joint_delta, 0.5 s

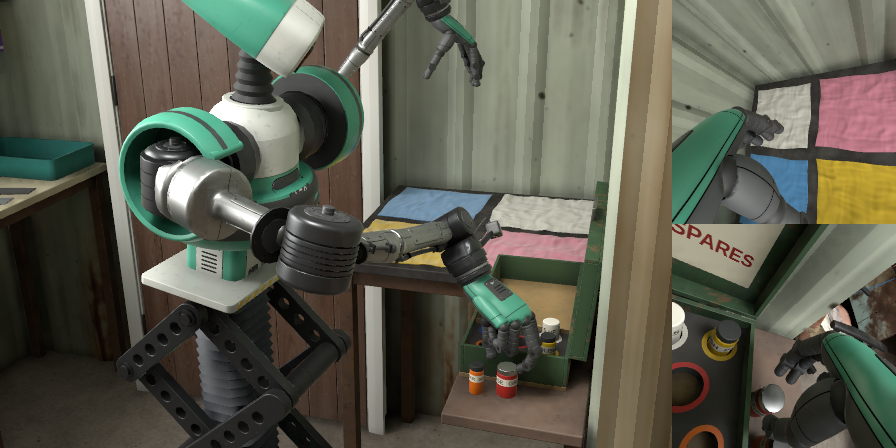R joints 91 22 -102 105 -136 86 -74, 492 -3 847, 0 1 -100, 96 -28 0, 41, tips 14 19 125, 24 75 125, 6 75 125, -10 40 66, -22 39 59. L joints -66 61 124 106 85 -115 20, 191 589 1172, -15 -13 -98, -76 -62 20, 96, tips 15 12 123, 21 -106 124, 4 -106 125, -13 -107 122, -28 -104 102. Torso joints 237. Base. Camera 770 -1116 1487, -43 83 -34, 89 45 -3

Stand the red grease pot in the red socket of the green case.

R479491482480476481512501t500500500i500500500m501500500r500500500l500500500 B500500500
